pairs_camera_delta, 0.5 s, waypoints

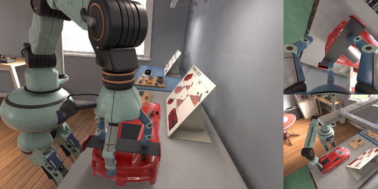R -49 119 330, -4 92 39, 13 -39 91, 103, tips 0 -60 147, 51 30 148, -52 30 147. Base. Camera 432, 4 -92 -38

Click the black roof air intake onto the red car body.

position x=+1 y=-5 z=-2 rotation rx=-0.8 ry=-0.2 rz=+0.0 grip=+1 thumb thumb_x=+0 thumb_y=+0 thumb_z=+0 index index_x=+1 index_y=+1 index_z=-1 middle middle_x=-1 middle_y=+1 middle_z=-1 | base forward=+0 left=+0 turn_left=+0.0
